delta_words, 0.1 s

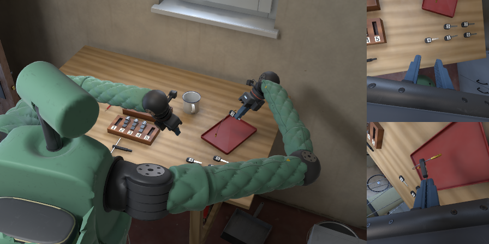R 249 1255 1422, -56 82 -12, 70 54 46, 1. L -28 1134 1204, 29 91 31, 73 0 -68, 29. Camera 1378, 0 67 74, 100 -1 0

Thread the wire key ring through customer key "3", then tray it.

R right 8 down 3 away 12 tipnear 2 ccw 1 tipright 1 close 1 L right 0 tipaway 0
